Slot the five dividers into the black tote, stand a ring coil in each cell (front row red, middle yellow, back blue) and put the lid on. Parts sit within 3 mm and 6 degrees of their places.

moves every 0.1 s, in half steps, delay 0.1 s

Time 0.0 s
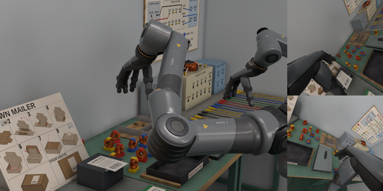C515 R590608634500600500444500583096t517487622i529606624m506607625r482607621e685582646 L498586578500600499556499417096t517513622i529394623m506393625r482393621e517588481

hold
R500496500 L500496500
R500488500e500488500 L500488500e500488500
R500476500e500474500 L500476500e500476500
R502464499e500464500 L502464499e500464500
R502454499e500458500 L502454499e500456500
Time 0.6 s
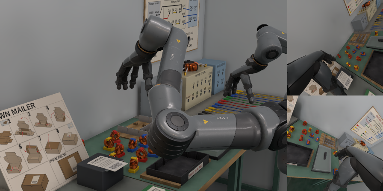C515 R590603634500600500444500583096t517487622i529606624m506607625r482607621e685577646 L498581578500600499556499417096t517513622i529394623m506393625r482393621e517582482

R500446500e498454501 L500446500e501448502
R500452500e498456501 L500450500e500452500
R500456500e500456500 L500456500e500458500
R500458500e500458500 L500458500e500460500
R500462500e500460500 L500462500e500462500
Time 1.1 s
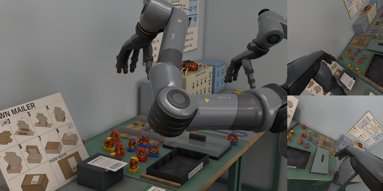C515 R590590634500600500444500583096t517487622i529606624m506607625r482607621e685565646 L498568578500600499556499417096t517513622i529394623m506393625r482393621e517570482

R500462500e500460500 L500462500e500462500
R500460500e500460500 L500460500e500460500
R502458499e500460500 L500458500e500458500
R502458499e500458500 L502460499e500460500
R500458500e500456500 L502458499e500458500
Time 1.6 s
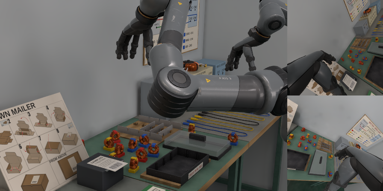C515 R590578634500600500444500583096t517487622i529606624m506607625r482607621e685553646 L498557578500600499556499417096t517513622i529394623m506393625r482393621e517558482

R500456500e500456500 L500456500e500456500
R500456500e500456500 L500456500e500456500
R500458500e500456500 L500458500e500456500
R500462500e502458499 L500462500e500460500
R500472500e502466499 L500470500e499470498
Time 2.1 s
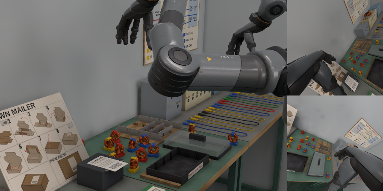C515 R590567634500600500444500583096t517487622i529606624m506607625r482607621e685541646 L498545578500600499556499417096t517513622i529394623m506393625r482393621e517547482

R500482500e502478499 L500482500e499480498
L500494500
hold
R500500500
hold
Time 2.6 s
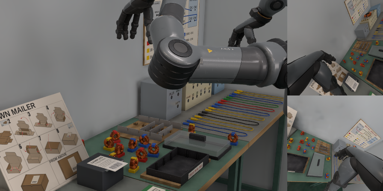C515 R590565634500600500444500583096t517487622i529606624m506607625r482607621e685539646 L498543578500600499556499417096t517513622i529394623m506393625r482393621e517544481

hold
B502500497
B508500487
B518500471
R500502506 L499502509 B528499454
R501504513 L500504515 B536498441
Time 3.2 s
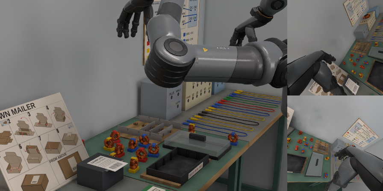C515 R593564640500600501448499586096t517487622i529606624m506607625r482607621e690538648 L499543588499600500551500414096t517513622i529394623m506393625r482393621e510544497

B542497434
R503502507 L504500509 B544497433
B542497435
B538498442
B532498452
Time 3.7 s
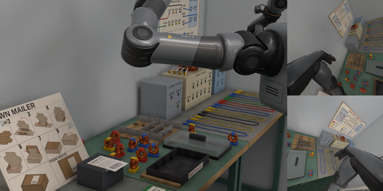C515 R614565670500600500471500596096t517487622i529606623m506607625r482607621e709538652 L509543645499600499528499404096t517513622i529394623m506393625r482393621e497544551

B523499466
L499498492 B512499482
R497496493 L497496488 B504500499
B501500512
R496496491 B503500524
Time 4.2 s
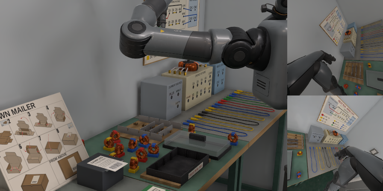C515 R622565679500600500479500598096t517487622i529606623m506607625r482607621e713538654 L516543662499600499520499402096t517513622i529394623m506393625r482393621e496544564

L496500500 B505500536
R496504506 B507500546
R496502506 B508500555
L497500497 B509500563
B510500570
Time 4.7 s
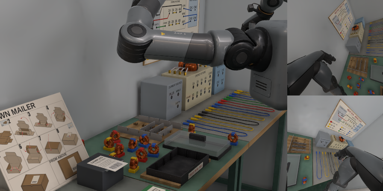C515 R601565680500600500464500593096t517487622i529606623m506607625r482607621e693538672 L499543646499600499536499407096t517513622i529394623m506393625r482393621e496545544

R498498494 B511500575
B511501578
B511501579
B511501577
B511501572
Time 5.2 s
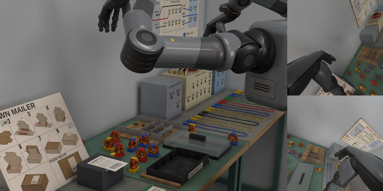C515 R565565673500600500439500579096t517487622i529606623m506607625r482607621e656538692 L478543611500600499561499420096t517513622i529394623m506393625r482393621e503545513

B510500567
B509500560
B508500552
B506500542
R503500503 L503500503 B505500530
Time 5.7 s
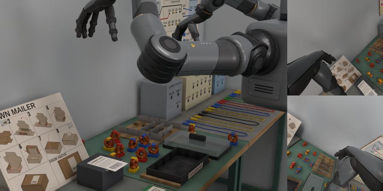C515 R539565660500600500422500563096t517487622i529606623m506607625r482607621e625538699 L468543580500600499577499436096t517513622i529394623m506393625r482393621e514545492

B503500518
L501498504 B501500507
R505500502 L501498504 B499500506
B498500515
B498500529
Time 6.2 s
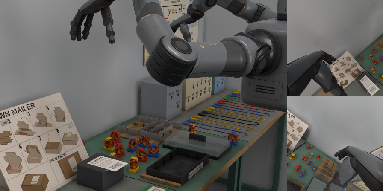C515 R534565657500600500419500559096t517487622i529606623m506607625r482607621e619538700 L467543573500600499581499441096t517513622i529394623m506393625r482393621e518544487

R498498494 L500500494 B497500541
R495498493 B495500551
B494500559
L503498497 B494500566
R502500499 B494499571
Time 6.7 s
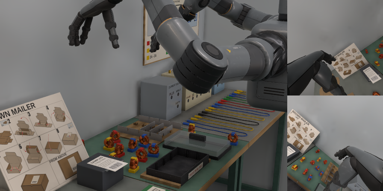C515 R522565638500600500410500543096t517487622i529606623m506607625r482607621e595538696 L471543543500600499590499457096t517513622i529394623m506393625r482393621e539545467

B493499575
B493499577
R501498497 L501500497 B493499577
B493499576
B493499572
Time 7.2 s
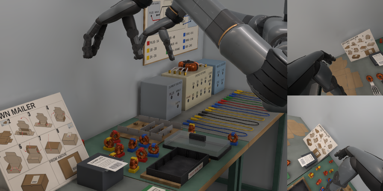C515 R510565606500600500401500515096t517487622i529606623m506607625r482607621e563538681 L489543500501600499599499484096t517513622i529394623m506393625r482393621e576545447

B494499567
B495499561
B495499553
R499500503 L497500503 B496500544
R500500504 B497500533
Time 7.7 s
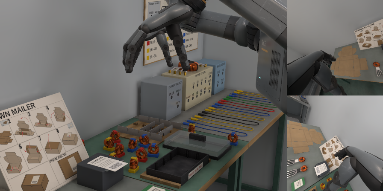C515 R508565577500600500400500491096t517487622i529606623m506607625r482607621e543538665 L513543470501600499600499508096t517513622i529394623m506393625r482393621e607545439

B498500523
B499500512
L497500503
R499502503 L497500503
hold
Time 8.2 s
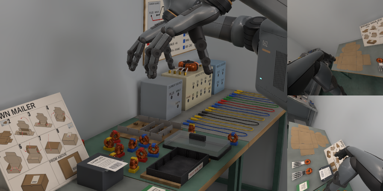C515 R509565571500600500401500486096t517487622i529606623m506607625r482607621e540538662 L519543464501600499599499514096t517513622i529394623m506393625r482393621e614544438

hold
R502498499
hold
hold
hold
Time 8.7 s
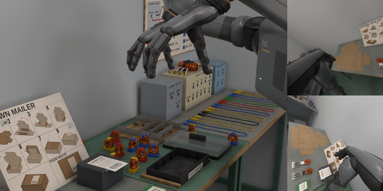C515 R509565571500600500401500486096t517487622i529606623m506607625r482607621e540538662 L519543464501600499599499514096t517513622i529394623m506393625r482393621e614544439

hold
Rr500498500
Rr502475501
Rr505445485
Rr505440460
Rr502460446
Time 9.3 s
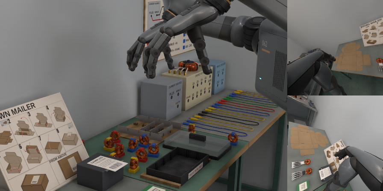C515 R509565571500600500401500486096t517487622i529606623m506607625r486566616e540538662 L519543464501600499599499514096t517513622i529394623m506393625r482393621e614544438

Rr501485464
hold
Rr500500495
Rr500501496
R501502497497500499500
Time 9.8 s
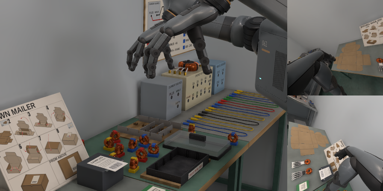C515 R508565571500600500401500486096t517487622i529606623m506607625r487540569e540538662 L519543464501600499599499514096t517513622i529394623m506393625r482393621e614544438

R508506493493502494500
R514510486485502489500
R519512477478504483500
R527514470471506477500e502520506
R535514463464510469500e506522509
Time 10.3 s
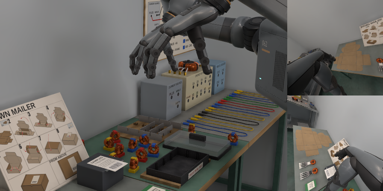C515 R512567567511599487401509487096t517487622i529606623m506607625r487540567e540542662 L519543464501600499599499514096t517513622i529394623m506393625r482393621e614544438

R541510456457514461500e506530509
R544502453451518453500e508536510
R543490451446522444500e512542515
R542478453440528436500e517550517
R536462456438536426500e520554518
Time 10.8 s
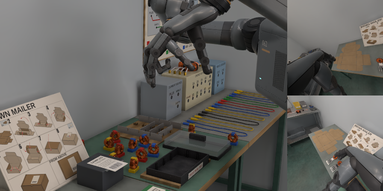C515 R525566552543571444412547491096t517487622i529606623m506607625r487540567e543553665 L519543464501600499599499514096t517513622i529394623m506393625r482393621e614544438

R524446463436540414500e524554516
R502432473436544403500e529558519
R475424491435550390500e535560518
R445424513435552379500e543562522
R416432538433552369500e549562521
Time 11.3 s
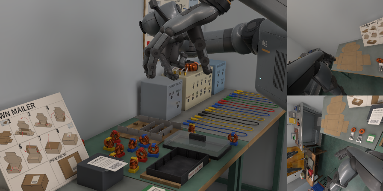C515 R526546544533483407475593474096t517487622i529606623m506607625r487540567e551568670 L519543464501600499599499514096t517513622i529394623m506393625r482393621e614544438

R387452562432554361500e556562521
R363484589431554353500e562560521
R348524616426552346500e568558518
R347570640421550344500
R359618659416552342500
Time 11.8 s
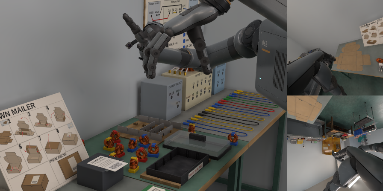C515 R487541568431456443549529418096t517487622i529606623m506607625r487540567e567582676 L519543464501600499599499514096t517513622i529394623m506393625r482393621e614544438

R384660673411556341500
R420692678407562347500
R461702673411568361500
R498688658420572379500
R525658639432574400500e563518503
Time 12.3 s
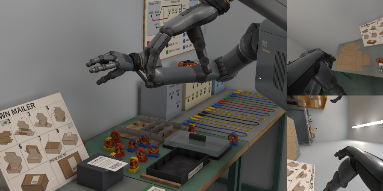C515 R463591615420558487462434435096t517487622i529606623m506607625r487540567e589590680 L519543464501600499599499514096t517513622i529394623m506393625r482393621e614544439

R539624620448574417500e550512502
R545592609460574432500e538510498
R551564600470572445500e529508497
R554544593479572457500e525506499
R556530587483570464500e519504499
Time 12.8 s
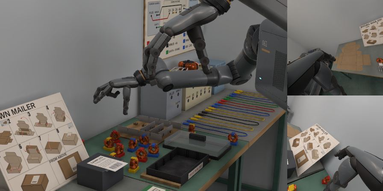C515 R476620647467594491406468509096t517487622i529606623m506607625r487540567e600592680 L519543464501600499599499514096t517513622i529394623m506393625r482393621e614544438

R557518583488568470500e514504499
R559510578492566473500e512504497
R563504572493564477500e512502497
R564500565497562482500e510502498
R564496559500558483500e510502498
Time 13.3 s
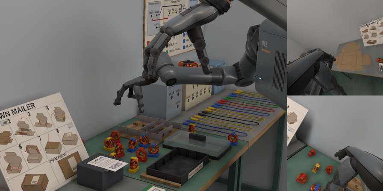C515 R493624668487599494426495567096t517487622i529606623m506607625r487540567e605593680 L519543464501600499599499514096t517513622i529394623m506393625r482393621e614544438

R562494553499554486500e508500499
R558492544502548488500e508500499
R554492539503544490500e506500500
R549490532503540490500e504500500
R543490526503534492500e503500501
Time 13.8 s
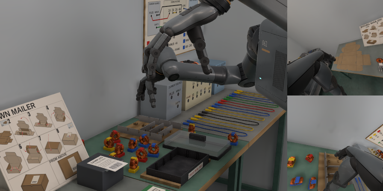C515 R510623681496600497464501593096t517487622i529606623m506607625r487540567e608594679 L519543464501600499599499514096t517513622i529394623m506393625r482393621e614544438

R537492522504528494500e503500501
R528492517503522497500
R520494512503514497500
R513496506503508497500
R506498504501504497500
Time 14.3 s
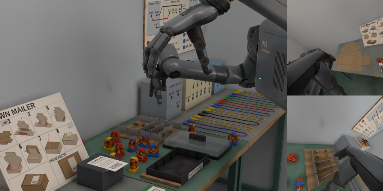C515 R518621686499600500485500599096t517487622i529606623m506607625r487540567e609594679 L519543464501600499599499514096t517513622i529394623m506393625r482393621e614544439

hold
R500500500
hold
Rt500501500
R503508514500508500500t500506502i499494501m500494500
R508522536502518499500t500511502i499489501m500488500
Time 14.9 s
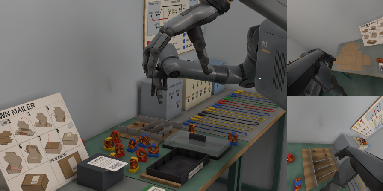C515 R518621686500600500486500599096t517487622i529606624m506607625r487540567e608594679 L519543464501600499599499514096t517513622i529394623m506393625r482393621e614544439

R515538565504530500500t500514502i499489501m500488500e504500499
R522554593506540500500t500511500i499488500m500488500
R524562609508548499500t500509499i499488500m500488500
R525564611508550499500t500509499i499489500m500488500
R523566607508550499500t500512500i499489500m500488500e467508494
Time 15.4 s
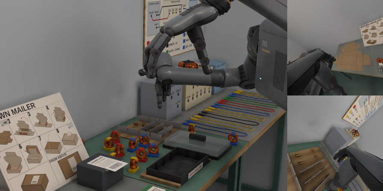C515 R523634709502600504522495598066t517505624i527586625m506588625r487540567e606597677 L519543464501600499599500514096t517513622i529394623m506393625r482393621e614544438

R522570605508550499500t500513500i499488500m500488500e455504496
R517566581508538499500t500511500i499488500m500488500
R510562546504520500500t500509500i499488500m500488500
R505544517503508501500t500509500i499494500m500495500
R501518504t500508500i500496500m500495500
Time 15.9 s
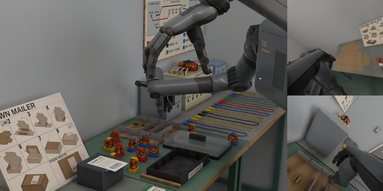C515 R528652730506600507552491585033t517521624i526569625m506570625r487540567e597598675 L519543464501600499599499514096t517513622i529394623m506393625r482393621e614544438

Rt500504499i500496499m500496499r500500499
Rt501514496i499490497m500490497r500500497
Rt500501500i500499500m500499500r500500499
Rt500508498i500497499m500497499r500500499
Rt499495502i500505502m500504502r500500502
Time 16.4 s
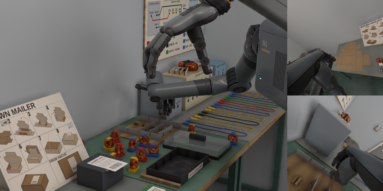C515 R528653730505600508552490585015t518532622i525563624m506563623r487540565e597599675 L519543464501600499599499514096t517513622i529394623m506393625r482393621e614544439

Ri500503501
Ri500502501m500502501
R502508499t500503501i500495500m500495500
R505520502500496500500t500505500
R503532503t500506500i499494500m500495500
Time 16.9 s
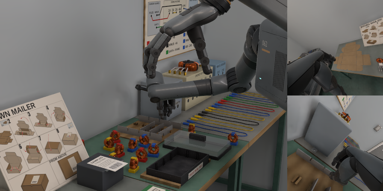C515 R528655730505600508551490585014t517531624i525562625m506562625r487540567e598599675 L519543464501600499599499514096t517513622i529394623m506393625r482393621e614544439

R503538501t500505500i499494500m500495500
R500530500t500504500i499494500m500495500
R500514500t500504500i499494500m500495500
Rt500505500i499495500m500495500
Rt500505500m500495500
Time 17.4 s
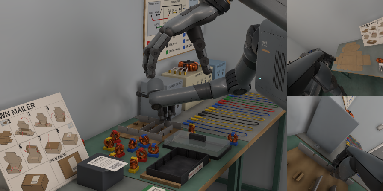C515 R528661730505600508551490586001t517537624i524554625m506555625r487540567e597600673 L519543464501600499599499514096t517513622i529394623m506393625r482393621e614544438

Rt501506498i500496498m500498498r500500499
Rt502515494i499491496m500494496r500500497
Rt503524489i499487494m500490494
Rt503524489i499486494m500489494r500500497
R500486500t503524489m500489494r500500497
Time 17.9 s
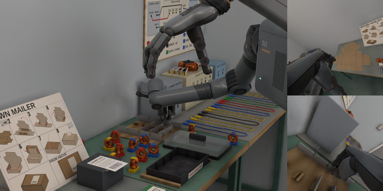C515 R528661730505600508551490586000t516540623i524553625m506554624r487540564e597600673 L519543464501600499599499514096t517513622i529394623m506393625r482393621e614544438

R500466500i499485494r500500497
R501440487500494500500r500500497e521486515
R503420469500488500500r500500497e538482519
R503432437500474500500
R504468402500458500500r500501497
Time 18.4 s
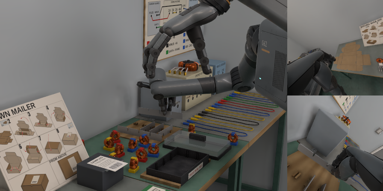C515 R529646723504600509541490590000t516539623i524553625m506553624r487541559e605597676 L519543464501600499599499514096t517513622i529394623m506393625r482393621e614544439

R506494379501450497500e571498494
R506502373499446498500e565492496
R505502371499446498500t504524490r500501499e558488499
R505502371498446501500e548486501
R506502373498446501500e538482504
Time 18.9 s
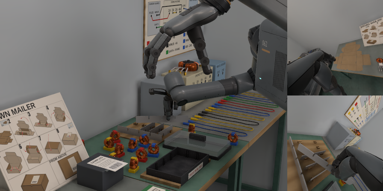C515 R530645689499599511493489599000t516539623i524553625m506553624r487542557e622595676 L519543464501600499599499514096t517513622i529394623m506393625r482393621e614544439

R507504372499446498500e526482505
R507504370499446498500e514484507
R505502371497446499500e504486509
R505502371497446499500e496490510
R506502373498446501500e486496508
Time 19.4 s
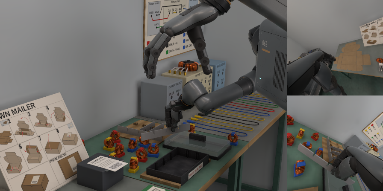C515 R532645654495599510446489584000t516539623i524553625m506553624r486542557e624591678 L519543464501600499599499514096t517513622i529394623m506393625r482393621e614544438

R506502373498446501500e478504504
R506502373497446499500e470510501
R504510395497456499500e473514496
R503522432497472499500e481512495
R501522465497484499500
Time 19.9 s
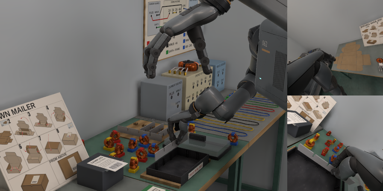C515 R534647626492599507417490555000t516539623i524553625m506553624r486542557e617594677 L519543464501600499599499514096t517513622i529394623m506393625r482393621e614544439

R499512486
R500504496498498501500
hold
hold
R504502499498500501500
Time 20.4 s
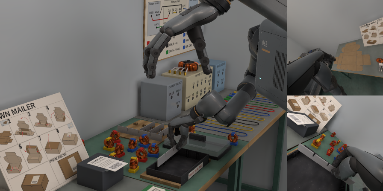C515 R534649624491599505415490552000t516539623i524553625m506553624r486542557e617595677 L519543464501600499599499514096t517513622i529394623m506393625r482393621e614544438

R508508499497500503500
R508510499497500503500
R504510500t505524489i499485493m500490495
R502512499
R500516500
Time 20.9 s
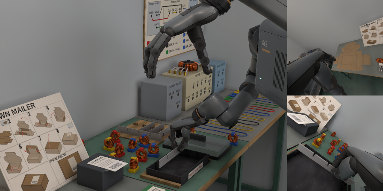C515 R535651624490599504416489553000t517539623i524553625m506553624r486542557e619594677 L519543464501600499599499514096t517513622i529394623m506393625r482393621e614544438

R497512499502500499500
R496506495
R498506494498500501500
R499508498496500501500
R501514502496500501500
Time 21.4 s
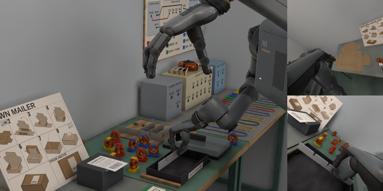C515 R535654623490599503416490553000t517540623i524553625m506553624r486542557e619595676 L519543464501600499599499514096t517513622i529394623m506393625r482393621e614544438

R501520504497500503500
R503524503
R503526503
R501522502
R500520500
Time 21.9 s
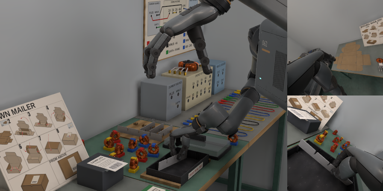C515 R535659623487599502416488553000t517540623i524553625m506554624r486542557e620595676 L519543464501600499599500514096t517513622i529394623m506393625r482393621e614544438

R500522500
Rt503523490i499486494m500489494
R501520502
hold
hold
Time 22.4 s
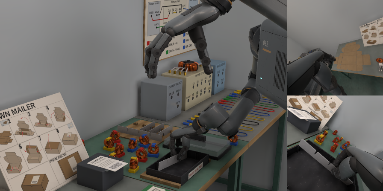C515 R535659623487599502416488553000t516540623i524553625m506554624r486542557e620596676 L519543464500600499599500514096t517513622i529394623m506393625r482393621e614544439

R501512502e494500502
R500500500500500500500e495496504
R500490500502500499500
R502482499507502497500
R502478499509502494500
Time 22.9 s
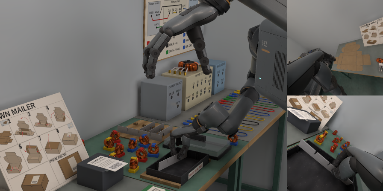C515 R535657623488599504416488553000t516540623i524553625m506554624r486542557e619596676 L519543464501600499599499514096t517513622i529394623m506393625r482393621e614544439

R501482497509500494500
R499488498505500496500
R500496500
R501500502502500499500
hold
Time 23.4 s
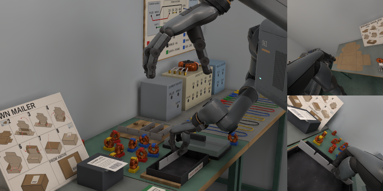C515 R535654623491599508416488553000t516540623i524553625m506554624r486542557e618597675 L519543464501600499599499514096t517513622i529394623m506393625r482393621e614544438

hold
hold
R501500502497502499500
R501500504
R501502504
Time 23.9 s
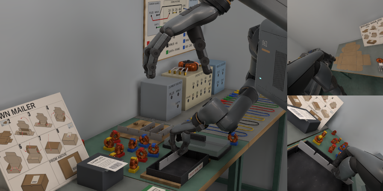C515 R535654623492599508416489553000t516540623i524553625m506554624r486542557e618597675 L519543464501600499599499514096t517513622i529394623m506393625r482393621e614544439

R501504502502500499500
R500506500504500499500
R499510498503500497500
R499516496503500497500
R499520496
